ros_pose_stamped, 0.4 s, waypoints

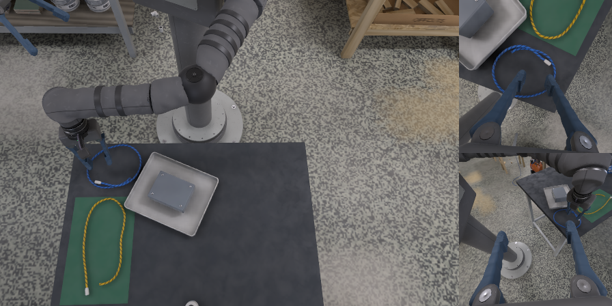R 388 -227 297, 9 83 -56, 100 -7 6, 124. L 623 -29 70, 20 16 -97, 60 -80 0, 42. Camera 812 436 1035, -35 -10 -93, -36 93 4
right_pose: {position: {x: 0.3880, y: -0.2274, z: 0.2967}, orientation: {x: -0.635, y: -0.612, z: -0.360, w: 0.303}}
right_gripper: {position: 0.1240}
left_pose: {position: {x: 0.6234, y: -0.0293, z: 0.0701}, orientation: {x: -0.941, y: -0.313, z: -0.123, w: 0.043}}
left_gripper: {position: 0.0418}

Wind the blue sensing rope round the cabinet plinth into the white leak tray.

right_pose: {position: {x: 0.3880, y: -0.2274, z: 0.2967}, orientation: {x: -0.635, y: -0.612, z: -0.360, w: 0.304}}
left_pose: {position: {x: 0.6440, y: -0.0332, z: 0.0183}, orientation: {x: -0.953, y: -0.301, z: -0.039, w: 0.018}}
